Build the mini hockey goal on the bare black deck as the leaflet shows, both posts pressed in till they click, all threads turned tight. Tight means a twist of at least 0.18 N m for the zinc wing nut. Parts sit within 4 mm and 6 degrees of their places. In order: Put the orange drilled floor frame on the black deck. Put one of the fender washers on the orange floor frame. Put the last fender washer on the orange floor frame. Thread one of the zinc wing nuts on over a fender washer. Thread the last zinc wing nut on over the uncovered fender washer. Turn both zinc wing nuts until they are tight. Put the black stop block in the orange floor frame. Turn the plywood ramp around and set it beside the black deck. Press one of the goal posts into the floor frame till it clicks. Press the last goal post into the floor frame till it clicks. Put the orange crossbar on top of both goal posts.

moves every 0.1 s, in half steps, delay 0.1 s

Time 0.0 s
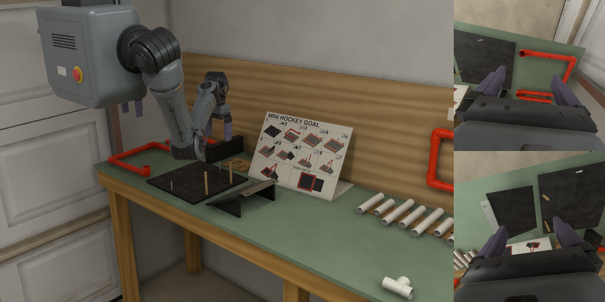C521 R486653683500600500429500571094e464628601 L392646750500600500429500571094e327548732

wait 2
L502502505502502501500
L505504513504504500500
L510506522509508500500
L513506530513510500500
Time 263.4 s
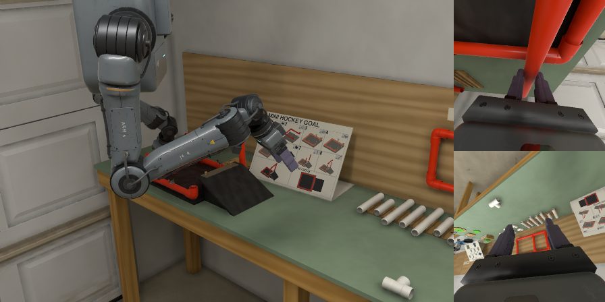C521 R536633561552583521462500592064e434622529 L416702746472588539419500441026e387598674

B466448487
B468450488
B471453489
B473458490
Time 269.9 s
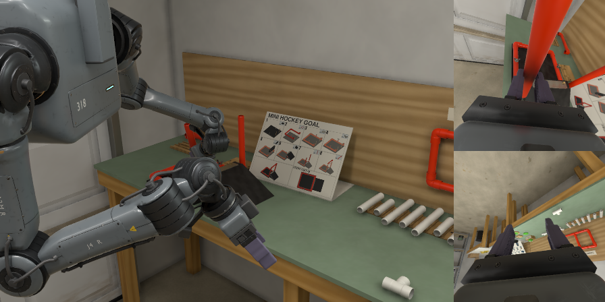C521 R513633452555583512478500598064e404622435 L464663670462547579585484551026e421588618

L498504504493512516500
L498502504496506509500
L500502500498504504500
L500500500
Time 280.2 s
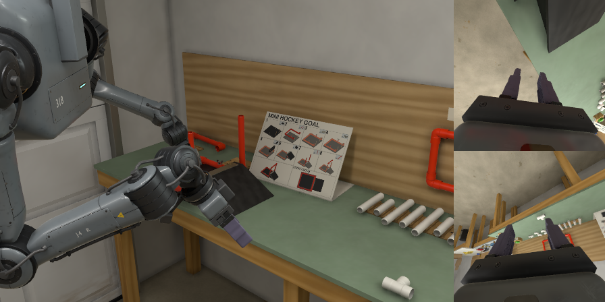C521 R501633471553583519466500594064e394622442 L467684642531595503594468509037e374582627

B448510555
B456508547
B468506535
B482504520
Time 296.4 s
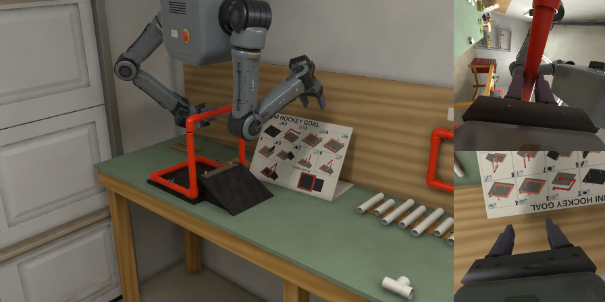C521 R582633710534583545420500560064e510622627 L484633704565469431478405523027e393593748

L500472500
L500474500
L500484500
L500494500
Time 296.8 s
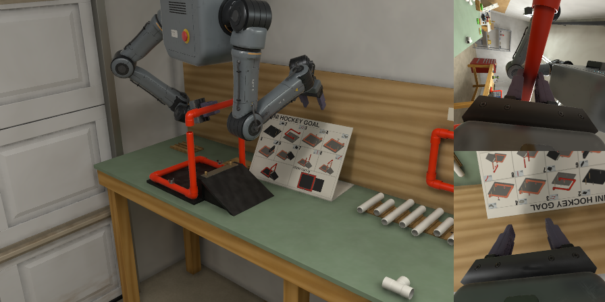C521 R582633710534583545420500560064e510622627 L484628704565469431479405523027e390590746

hold
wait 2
R496502505501496498500
R491504509502492496500
R484508517505484494500
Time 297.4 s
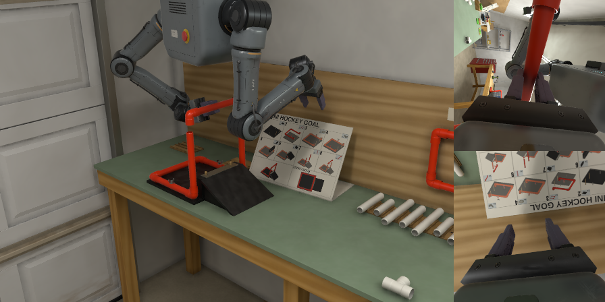C521 R582633711534582545420500560064e510622627 L484627704566469431478405523027e390589746

R474510523509476491500
R461516528511468490500 L500498500
R449520534514460489500
R437524533519452487500
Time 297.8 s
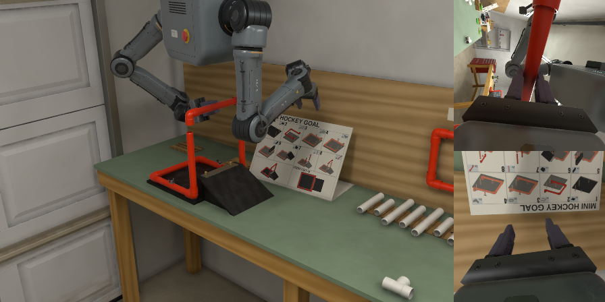C521 R576635716530577556411503545064e514621617 L484627704565469431478405523027e390589746

R426526528523448488500
R416526516524448491500
R409522507526448492500
R403522491528448495500
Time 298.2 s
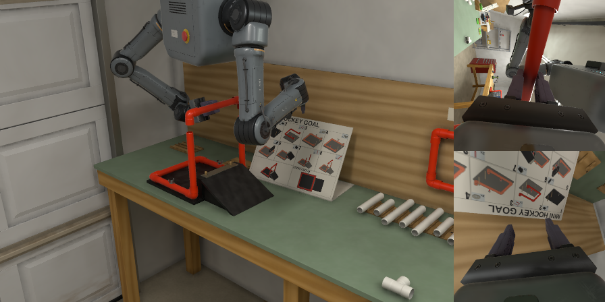C521 R560641722512565575401507510064e515619605 L484627704565469431478405523027e390589746

R397520475529448498500
R394516458530450501500e489478442
R393514445533454504500
R400510430533458509500 L500500500
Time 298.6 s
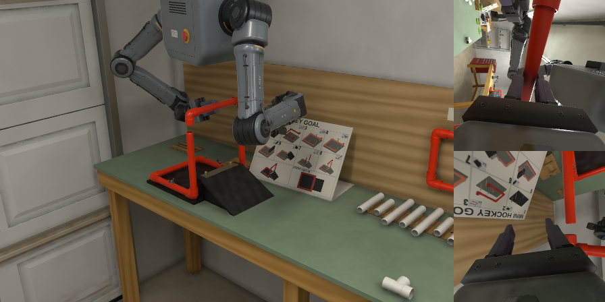C521 R538645716481547586404511473064e513615592 L484627704565469431478405523027e390589746

R410506417530462511500
R422500407531466514500
R431496405531472514500
R449494410529480513500
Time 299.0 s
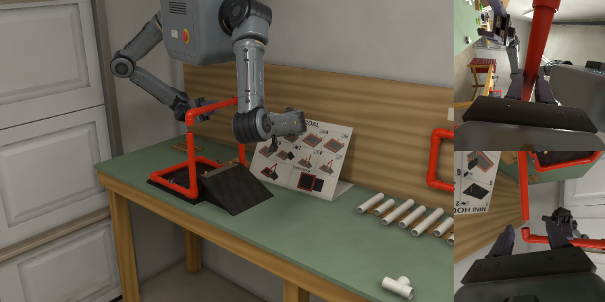C521 R517646698453523585415513449064e514607579 L484627704565469431478405523027e390589746

R463492422525484513500e509478471
R477492445516490509500
R486494467508494506500
R493498486505496504500
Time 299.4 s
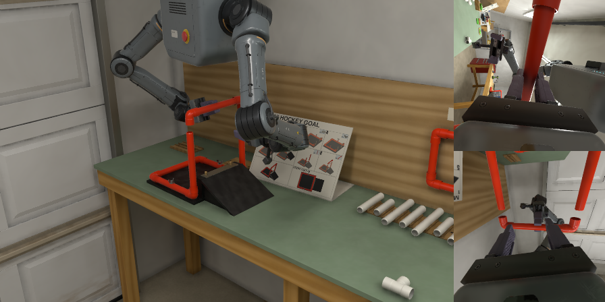C521 R509645682442505582420515442064e516602571 L484627704565469431478405523027e390589746

R499500497
hold
hold
hold
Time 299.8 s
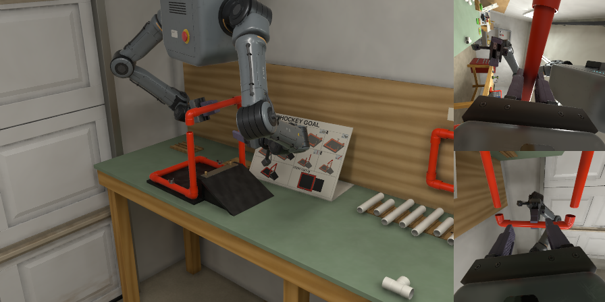C521 R508645679441501581420515441064e517602571 L484627704566469431478405523027e390589746

L500508500
L499516497
L499522497
L499524497502498501500
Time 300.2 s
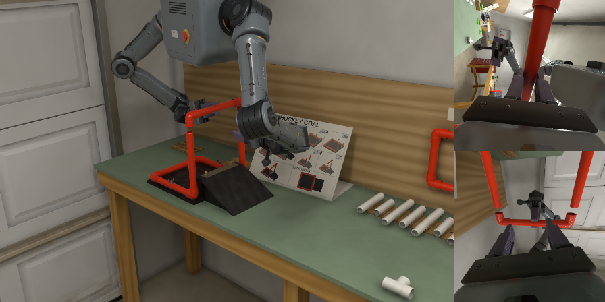C521 R508645679441501580421515441064e517602571 L484629704566469431478405523027e390590747

L499524497
L499520497502500501500
hold
L500502500
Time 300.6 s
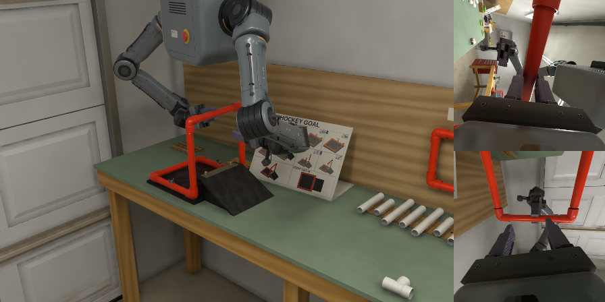C521 R508645679441501581421515441064e517602571 L484634704566470431479405521027e392592748

hold
hold
L500504500499500502500
L498510499
L498512499
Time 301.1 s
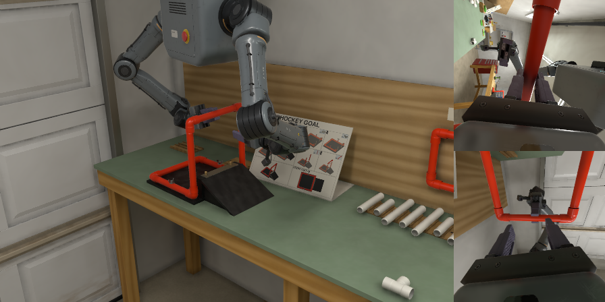C521 R508645679441501581421515441064e517602571 L484635704566470431479405521027e393593748

L500510500
L502510501
L502508501
hold
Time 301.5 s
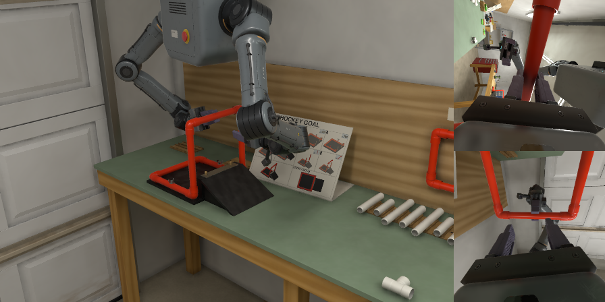C521 R508645679441501581420515441064e517602571 L484637704566470431480405522027e394594749

L500500500
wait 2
L500508500
L500516500
L502518501500496500500
